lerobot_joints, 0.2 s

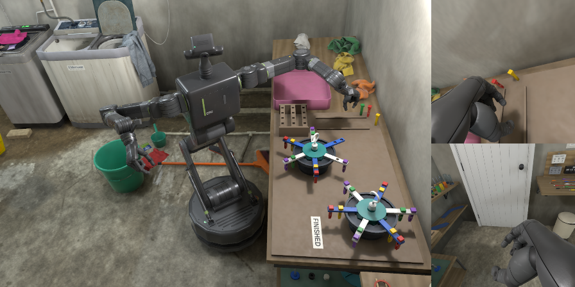R joints 107 127 -83 135 88 -58 67, 301 -436 271, 44 48 -76, 75 -66 1, 23, tips 14 20 124, 15 74 125, 7 43 74, -10 41 66, -21 40 60. L joints 98 91 -89 100 54 -98 90, 360 626 186, 0 -1 -100, -7 -100 1, 17, tips 15 -24 125, 15 -69 126, 6 -44 74, -10 -41 66, -21 -39 60. Torso joints 287. Base. Camera 1473 -544 1352, -71 26 -66, 43 89 -12
{"right_j1.pos": 107.3, "right_j2.pos": 126.6, "right_j3.pos": -82.6, "right_j4.pos": 135.5, "right_j5.pos": 87.8, "right_j6.pos": -57.6, "right_j7.pos": 66.5, "right_grip.pos": 24, "right_thumb_x.pos": 14.3, "right_thumb_y.pos": 20.2, "right_thumb_z.pos": 123.8, "right_index_x.pos": 15.1, "right_index_y.pos": 73.8, "right_index_z.pos": 125.2, "right_middle_x.pos": 6.5, "right_middle_y.pos": 43.3, "right_middle_z.pos": 74.5, "right_ring_x.pos": -9.7, "right_ring_y.pos": 40.6, "right_ring_z.pos": 66.0, "right_little_x.pos": -21.1, "right_little_y.pos": 39.6, "right_little_z.pos": 59.7, "left_j1.pos": 97.6, "left_j2.pos": 90.6, "left_j3.pos": -88.7, "left_j4.pos": 99.6, "left_j5.pos": 54.0, "left_j6.pos": -98.0, "left_j7.pos": 90.5, "left_grip.pos": 18, "left_thumb_x.pos": 14.8, "left_thumb_y.pos": -24.3, "left_thumb_z.pos": 124.5, "left_index_x.pos": 15.5, "left_index_y.pos": -69.3, "left_index_z.pos": 126.0, "left_middle_x.pos": 6.2, "left_middle_y.pos": -43.5, "left_middle_z.pos": 73.9, "left_ring_x.pos": -9.7, "left_ring_y.pos": -40.5, "left_ring_z.pos": 66.4, "left_little_x.pos": -21.0, "left_little_y.pos": -38.8, "left_little_z.pos": 59.8, "t1.pos": 287.0, "forward.pos": 0.0, "left.pos": 0.0, "turn_left.pos": 0.0}

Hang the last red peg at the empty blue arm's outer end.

{"right_j1.pos": 107.3, "right_j2.pos": 126.6, "right_j3.pos": -82.6, "right_j4.pos": 135.5, "right_j5.pos": 87.7, "right_j6.pos": -57.6, "right_j7.pos": 66.5, "right_grip.pos": 25, "right_thumb_x.pos": 14.4, "right_thumb_y.pos": 20.1, "right_thumb_z.pos": 123.8, "right_index_x.pos": 15.0, "right_index_y.pos": 73.5, "right_index_z.pos": 125.2, "right_middle_x.pos": 6.5, "right_middle_y.pos": 43.4, "right_middle_z.pos": 74.6, "right_ring_x.pos": -9.7, "right_ring_y.pos": 40.6, "right_ring_z.pos": 66.1, "right_little_x.pos": -20.9, "right_little_y.pos": 39.6, "right_little_z.pos": 59.8, "left_j1.pos": 95.0, "left_j2.pos": 89.4, "left_j3.pos": -89.2, "left_j4.pos": 88.9, "left_j5.pos": 52.9, "left_j6.pos": -96.5, "left_j7.pos": 93.4, "left_grip.pos": 17, "left_thumb_x.pos": 15.0, "left_thumb_y.pos": -23.5, "left_thumb_z.pos": 124.6, "left_index_x.pos": 15.4, "left_index_y.pos": -69.0, "left_index_z.pos": 125.9, "left_middle_x.pos": 6.0, "left_middle_y.pos": -43.4, "left_middle_z.pos": 73.8, "left_ring_x.pos": -9.7, "left_ring_y.pos": -40.7, "left_ring_z.pos": 66.1, "left_little_x.pos": -21.7, "left_little_y.pos": -39.5, "left_little_z.pos": 59.0, "t1.pos": 287.0, "forward.pos": 0.2, "left.pos": -0.2, "turn_left.pos": 0.0}
